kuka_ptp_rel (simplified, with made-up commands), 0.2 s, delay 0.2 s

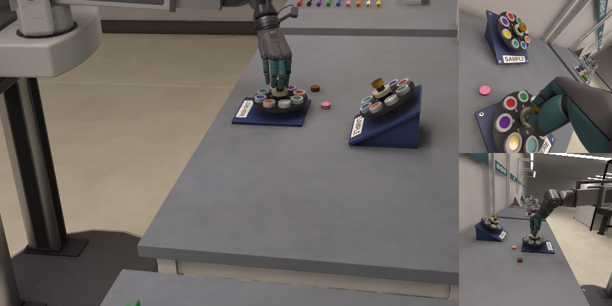R joints -11 83 98 -37 -75 82, 675 20 92, 0 0 -100, 44 -90 0, 13, tips 23 36 120, 21 61 122, 3 66 123, -12 59 119, -28 61 108. Torso joints 708. Base. Camera 969 -1817 831, -21 87 -45, 98 20 -7

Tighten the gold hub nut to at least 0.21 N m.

PTP_REL {A1 0.06, A2 -0.07, A3 -0.5, A4 0.00, A5 0.40, A6 -0.63}
GRIP(22.3)
SET_thumb({thumb_x 1.3, thumb_y -2.3, thumb_z 1.3})
SET_index({index_x -0.7, index_y 1.5, index_z 0.7})
SET_middle({middle_x 0.4, middle_y 1.0, middle_z 0.7})
SET_little({little_x 0.0, little_y 1.0, little_z 0.0})
